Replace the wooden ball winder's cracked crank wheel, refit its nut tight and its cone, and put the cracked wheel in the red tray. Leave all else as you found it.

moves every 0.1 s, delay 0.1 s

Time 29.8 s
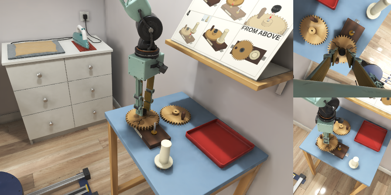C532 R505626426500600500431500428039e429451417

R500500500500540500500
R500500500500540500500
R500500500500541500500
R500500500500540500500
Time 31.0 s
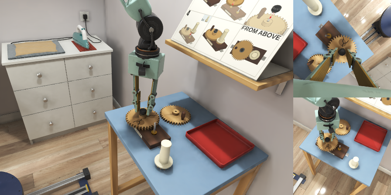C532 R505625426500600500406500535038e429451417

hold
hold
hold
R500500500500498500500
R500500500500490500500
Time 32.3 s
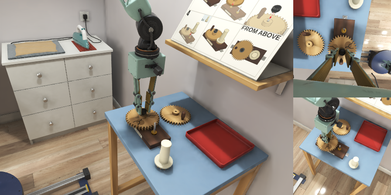C532 R505625426500600500415500448029e428451417

R500500500500460500500
R500500500500460500500
R500500500500459500500
R500500500500459500500
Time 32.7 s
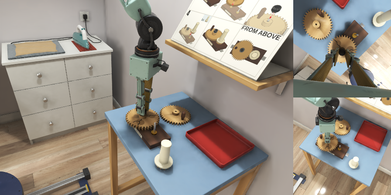C532 R505625426500600500461500408029e428451417

R500500500500459500500
R500500500500459500500
R500500500500460500500
R500500500500460500500
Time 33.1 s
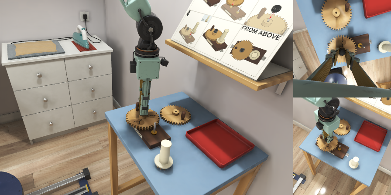C532 R505625426500600500523500403029e428451416

R500500500500459500500
R500500500500459500500
R500500500500460500500
R500500500500460500500
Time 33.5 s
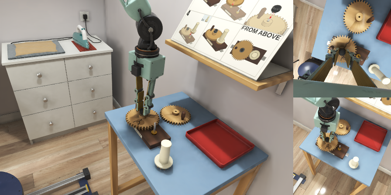C532 R505625426500600500575500434029e428451416

R500500500500459500500
R500500500500459500500
R500500500500460500500
R500500500499460500500
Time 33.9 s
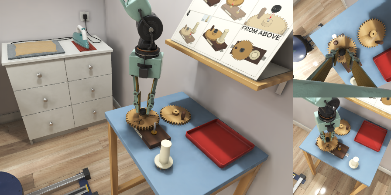C532 R505625426500600500600500491029e428451416

R500500500500459500500
R500500500500459500500
R500500500500460500500
R500500500500460500500
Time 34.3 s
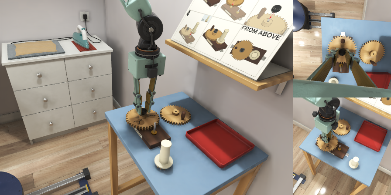C532 R505625426500600500586500551029e428451416

R500500500500461500500
R500500500500467500500
R500500500500475500500
R500500500500487500500
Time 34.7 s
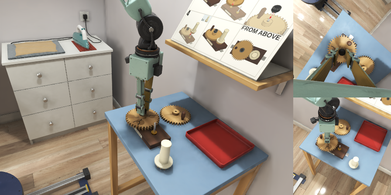C532 R505625426500600500545500589029e429451416

hold
hold
R500500500500500500510
hold
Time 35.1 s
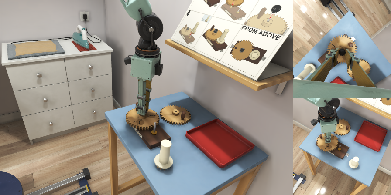C532 R505625426500600500534500594029e428451416

hold
hold
R500500500500502500500
R500500500500510500500
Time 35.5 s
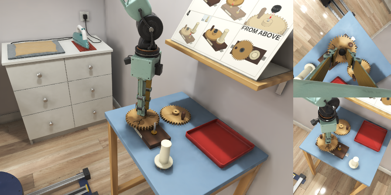C532 R505625426500600500534500594039e428451417

R500500500500519500500
R500500500500530500500
R500501500500537500500
R500501500500540500500
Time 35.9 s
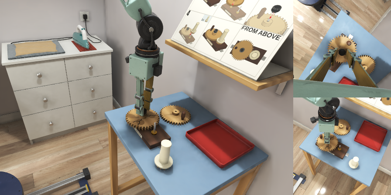C532 R505625426500600500559500581039e428451417

R500500500500541500500
R500499500500541500500
R500500500500540500500
R500500500500540500500
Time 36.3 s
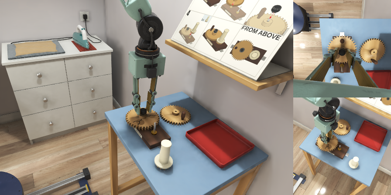C532 R505625426500600500595500531039e428451416

R500500500500540500500
R500500500500541500500
R500500500500541500500
R500500500500540500500
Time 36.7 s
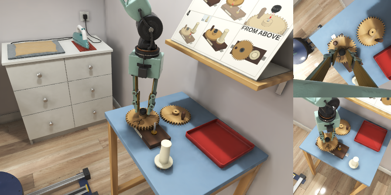C532 R505625426500600500595500470039e428451416

R500500500500540500500
R500500500500540500500
R500500500500540500500
R500500500500541500500
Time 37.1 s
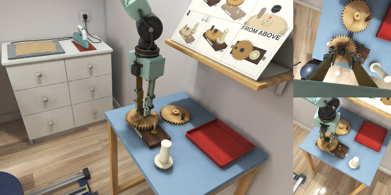C532 R505625426500600500560500420039e428451416

R500500500500541500500
R500500500500540500500
R500500500500540500500
R500500500500541500500
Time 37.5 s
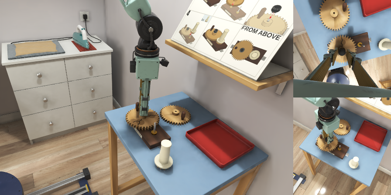C532 R505625426500600500502500400039e428451417

R500500500500541500500
R500500500500540500500
R500500500500540500500
R500500500500541500500
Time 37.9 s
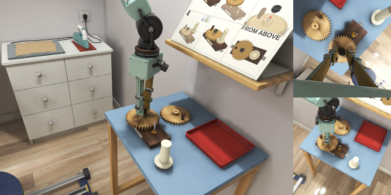C532 R505625426500600500443500418039e428451417

R500500500500540500500
R500500500500540500500
R500500500500541500500
R500500500500541500500
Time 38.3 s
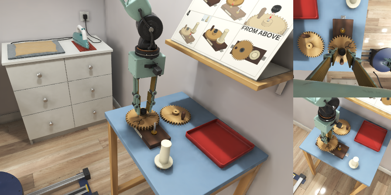C532 R505625426500600500406500466039e428451417

R500501500500539500500
R500500500500532500500
R500500500500524500500
R500500500500513500500
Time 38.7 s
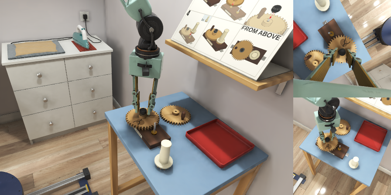C532 R505625426500600500403500523039e429451417

hold
hold
R500500500500500500481
hold
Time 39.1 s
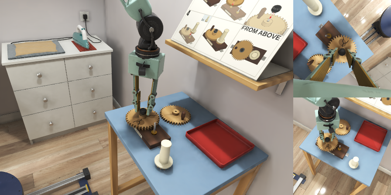C532 R505625426500600500406500534039e429451417

hold
hold
hold
hold
R500500500500498500500
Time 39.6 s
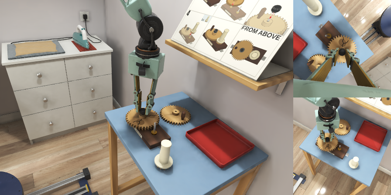C532 R505625426500600500406500535029e429451417

R500500500500490500500
R500500500500480500500
R500500500500470500500
R500500500500463500500
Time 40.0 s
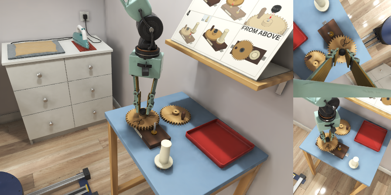C532 R505625426500600500401500514029e429451417

R500500500500460500500
R500500500500460500500
R500500500500460500500
R500500500500459500500
